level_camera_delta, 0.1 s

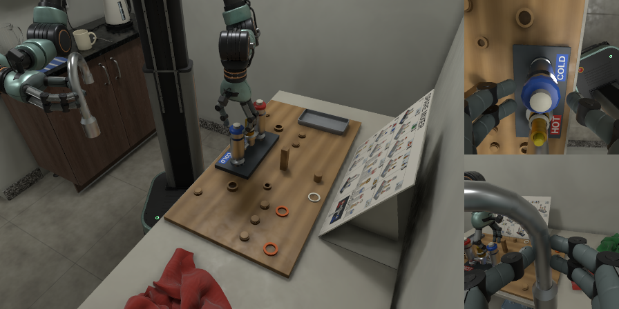R -352 350 637, 97 17 -18, -18 0 -98, 13, tips 0 -15 143, 12 15 146, -12 15 145. L -3 543 794, 0 100 0, -86 0 51, 52, tips 0 35 146, 12 -34 146, -12 -34 146. Base. Camera 717, -2 64 77, 100 3 0

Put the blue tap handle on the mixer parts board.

R500500500500500500487t500532481i500471485m500472486 L500509500500500500501t500500500i500499501m500499501 B500500500
